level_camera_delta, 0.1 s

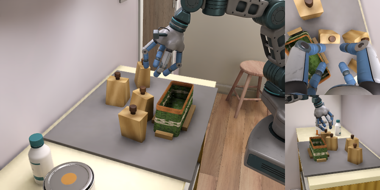R 56 402 884, -38 92 3, 0 -3 100, 54, tips 0 -36 158, 38 0 158, 0 38 158, -38 0 158. Camera 617, 1 50 86, 100 -1 0

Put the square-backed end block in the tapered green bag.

R475514482506507490488t500504499i495500498m500495498r505500498
